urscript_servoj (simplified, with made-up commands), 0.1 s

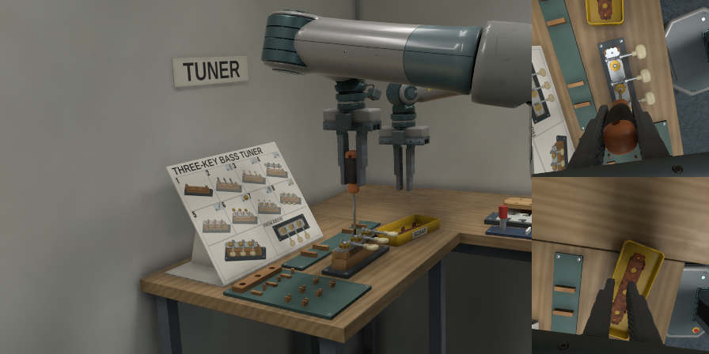R joints 82 73 -89 121 -96 85 -34, 475 -414 127, 0 0 -100, -99 14 0, 18. L joints 100 2 -99 96 99 -81 -10, 517 -111 204, 0 0 -100, -97 22 0, 33. Torso joints 788. Base. Camera 67 1153 475, 47 -86 -19, -88 -46 -6
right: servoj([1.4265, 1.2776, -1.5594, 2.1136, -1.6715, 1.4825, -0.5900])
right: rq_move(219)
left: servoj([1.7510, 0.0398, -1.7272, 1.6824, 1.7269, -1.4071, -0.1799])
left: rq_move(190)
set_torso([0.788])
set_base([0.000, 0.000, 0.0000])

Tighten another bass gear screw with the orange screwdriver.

left: servoj([1.7829, 0.0330, -1.7632, 1.6791, 1.7617, -1.3727, 0.4737])
left: rq_move(209)
set_base([0.000, 0.000, -0.0002])
